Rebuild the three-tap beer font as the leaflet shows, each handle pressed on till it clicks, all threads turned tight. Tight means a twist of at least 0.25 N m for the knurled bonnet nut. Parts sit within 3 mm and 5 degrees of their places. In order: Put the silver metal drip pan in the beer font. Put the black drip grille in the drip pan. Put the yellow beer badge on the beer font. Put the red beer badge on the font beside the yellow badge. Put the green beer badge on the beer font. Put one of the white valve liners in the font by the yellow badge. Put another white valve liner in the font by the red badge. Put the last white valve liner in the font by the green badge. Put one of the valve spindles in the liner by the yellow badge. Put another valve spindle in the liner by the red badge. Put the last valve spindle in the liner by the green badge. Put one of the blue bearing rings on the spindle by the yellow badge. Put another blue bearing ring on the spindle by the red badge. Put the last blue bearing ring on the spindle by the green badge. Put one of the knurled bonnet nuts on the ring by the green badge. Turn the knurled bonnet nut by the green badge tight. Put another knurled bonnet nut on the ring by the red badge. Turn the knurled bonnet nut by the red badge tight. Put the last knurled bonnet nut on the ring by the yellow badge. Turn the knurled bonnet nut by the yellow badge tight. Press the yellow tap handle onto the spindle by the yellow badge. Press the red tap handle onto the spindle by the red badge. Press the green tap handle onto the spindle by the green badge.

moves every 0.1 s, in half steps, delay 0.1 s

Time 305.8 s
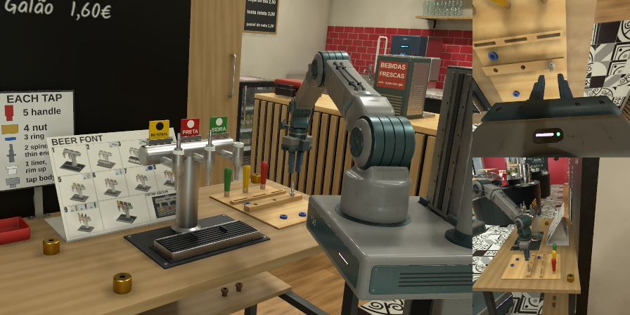C514 R562618675501600500578500563026e569521597

R500500500
hold
hold
hold
R500524498498502500500
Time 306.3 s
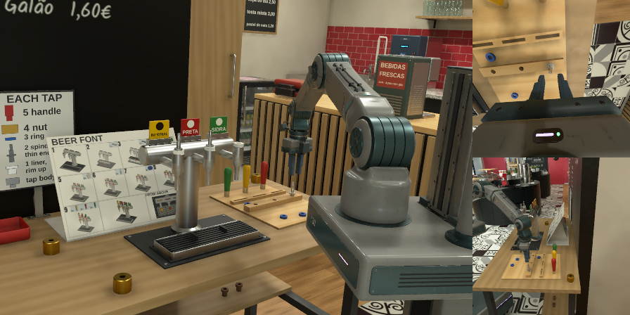C514 R563619675501600500578499563026e569521597

R498548499
R498560500
R498554500
R500548498
R500540500
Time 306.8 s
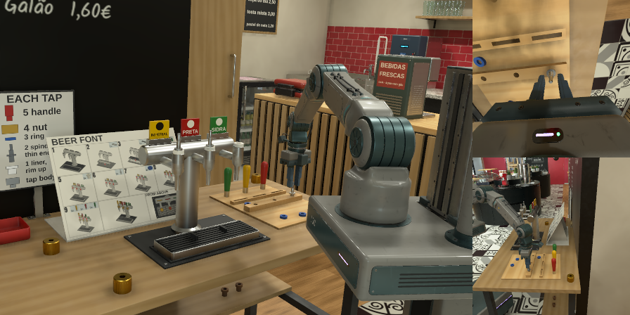C514 R562632675500600499578500562026e569529599

R500524500
hold
hold
R500498500500500500474
hold
hold
